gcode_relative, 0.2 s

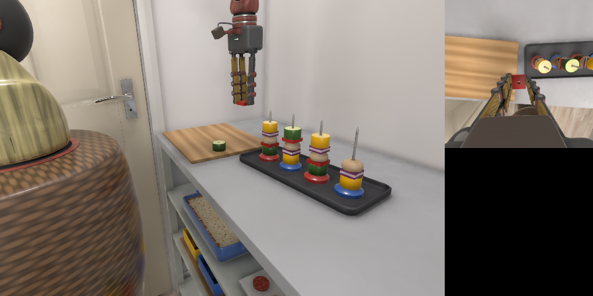R 553 -67 175, 1 0 -100, -25 -97 -1, 33. Camera -20 -510 279, 69 65 -33, 68 -74 -3

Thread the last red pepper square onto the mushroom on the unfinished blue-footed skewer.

G91 G1 X-7.7 Y-45.2 Z7.0 A0.0 B0.0 C0.0 S30.8
